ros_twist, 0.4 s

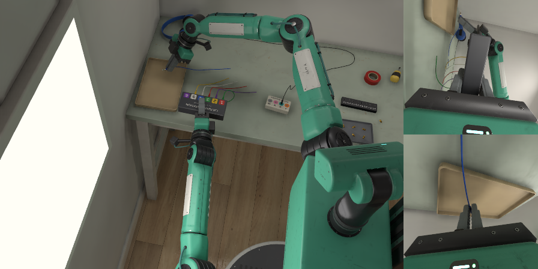R 623 -662 56, 41 27 -87, -53 85 1, 5. L 464 -465 117, 19 -98 0, 1 0 100, 30. Camera 346 428 1314, 7 -54 -84, -98 -19 4

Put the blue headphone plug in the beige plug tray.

right_twist: {linear: {x: 0.016, y: -0.021, z: -0.073}, angular: {x: 0.01, y: -0.01, z: -0.11}}
right_gripper: {position: 0.000}
left_twist: {linear: {x: 0.000, y: 0.000, z: 0.000}, angular: {x: 0.00, y: 0.00, z: 0.00}}
left_gripper: {position: 0.000}
